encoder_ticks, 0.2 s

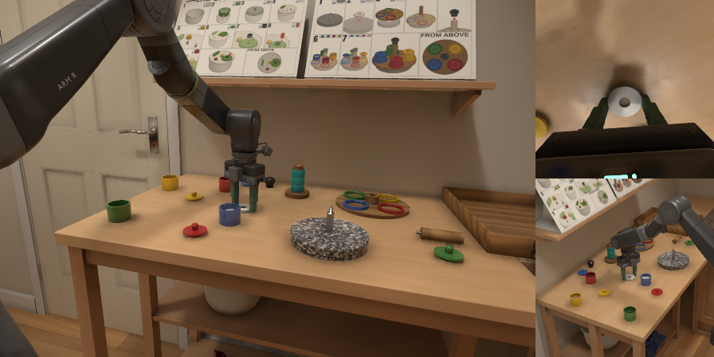R joints -17 64 54 0 62 17, 709 134 875, 0 0 -100, 0 -100 0, 55. Torso joints 496. Base. Camera 100 -427 1168, 76 60 -25, 62 -78 3
1852,2772,2666,2051,2754,2241,55,496,0,0,2048

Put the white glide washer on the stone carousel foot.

1854,2755,2664,2051,2772,2240,43,496,0,0,2048
